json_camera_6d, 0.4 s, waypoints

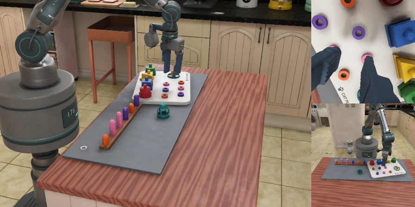R 52 -143 1565, -4 87 49, -78 -33 53, 35. Base. Camera 669, 0 -90 -44
{"arm": {"position": [0.052, -0.143, 1.565], "rotation": [-0.622, 0.361, -0.695, -0.782, -0.332, 0.527], "gripper": 0.035}, "base": [0.000, 0.000, 0.000]}

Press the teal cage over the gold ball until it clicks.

{"arm": {"position": [0.027, -0.069, 1.428], "rotation": [-0.485, 0.387, -0.784, -0.875, -0.231, 0.426], "gripper": 0.035}, "base": [0.000, 0.000, 0.000]}
